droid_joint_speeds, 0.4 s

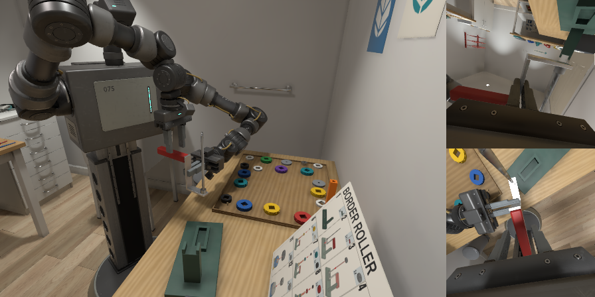R joints 126 -2 -100 113 -64 28 17, 376 25 1077, 0 1 -100, 21 -98 0, 44. L joints 48 50 -81 126 2 5 55, 421 37 1000, 21 -98 0, 98 21 0, 5. Torso joints 726. Camera 992 -359 1377, -66 63 -40, 69 73 1

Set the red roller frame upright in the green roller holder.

[-0.14, -0.06, -0.09, 0.03, 0.02, -0.17, 0.01, 0.60, 0.00, 0.00, 0.00, 0.00, 0.00, 0.00, 0.00, 1.00, 0.000]
